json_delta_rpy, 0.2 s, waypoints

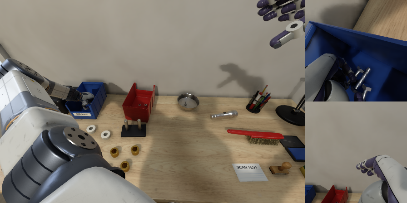R 436 95 599, -22 73 -64, 84 47 26, 96, tips 15 -12 123, 21 106 124, 4 106 125, -13 107 122, -28 104 102. L 278 810 13, -5 17 -98, -96 -29 0, 12, tips 17 -27 107, 18 -64 108, 7 -44 70, -10 -41 62, -22 -40 56. Base. Camera 109 58 649, 53 52 -68, 70 -71 0

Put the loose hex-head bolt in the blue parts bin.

{"right": {"position": {"x": 0.0, "y": 0.3, "z": 0.0}}, "left": {"position": {"x": 0.0, "y": 0.1, "z": -0.2}, "thumb": {"thumb_x": 0.0, "thumb_y": -1.0, "thumb_z": 0.0}, "index": {"index_x": -0.2, "index_y": -1.2, "index_z": 0.0}, "middle": {"middle_x": 0.0, "middle_y": -0.4, "middle_z": 3.4}, "ring": {"ring_x": -0.1, "ring_y": 0.2, "ring_z": 2.4}, "little": {"little_x": 1.0, "little_y": 1.0, "little_z": 3.0}}}
